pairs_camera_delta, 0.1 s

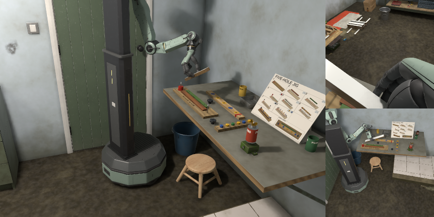R 222 -243 1975, 47 88 7, -85 47 -25, 28, tips 19 31 149, 31 78 149, 8 78 149, -14 52 67. Base. Camera 854, 2 -90 -43

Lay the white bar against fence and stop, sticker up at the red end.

position x=-1 y=+0 z=-1 grip=-15 thumb thumb_x=+2 thumb_y=+31 thumb_z=-10 index index_x=-2 index_y=-14 index_z=-4 middle middle_x=-1 middle_y=-16 middle_z=-6 ring ring_x=+0 ring_y=+0 ring_z=+0 | base forward=+0 left=+0 turn_left=+1.3
